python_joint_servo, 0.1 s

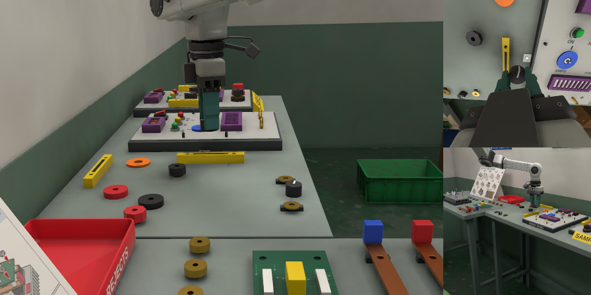R joints -44 60 104 94 -59 -81 -68, 732 -92 76, -1 1 -100, 19 -98 -1, 34. Torso joints 567. Base. Camera 734 823 310, -3 -95 -30, -100 3 -3
arm.servo_j([-0.762, 1.047, 1.809, 1.641, -1.023, -1.410, -1.185])
arm.gripper.move(0.034)
torso.move(0.567)
base.move(0.000, 0.000, 0.000)

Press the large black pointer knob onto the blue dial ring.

arm.servo_j([-0.588, 1.010, 1.726, 1.552, -1.012, -1.430, -1.312])
arm.gripper.move(0.000)
